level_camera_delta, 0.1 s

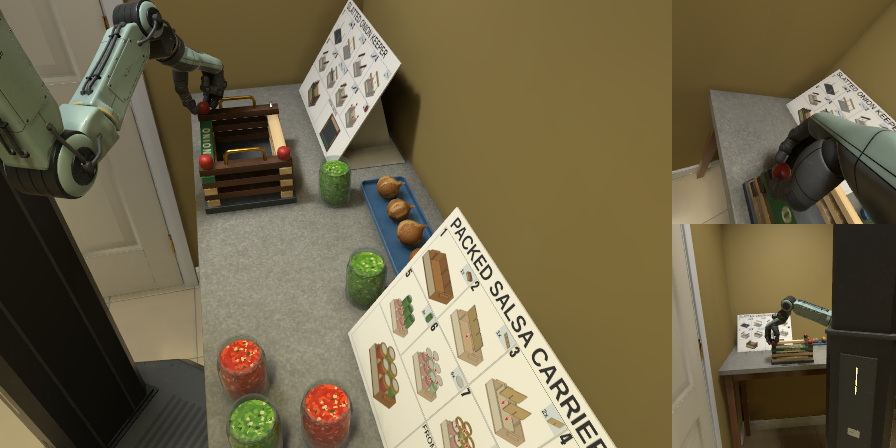R -302 575 1025, 0 100 0, 60 0 80, 24, tips 21 34 147, 31 77 149, 8 78 148, -13 52 67. Base. Camera 711, 1 68 73, 100 -2 0

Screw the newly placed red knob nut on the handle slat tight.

R500500499500471500497t500501500i500499500m500499500r500500500 B500500500
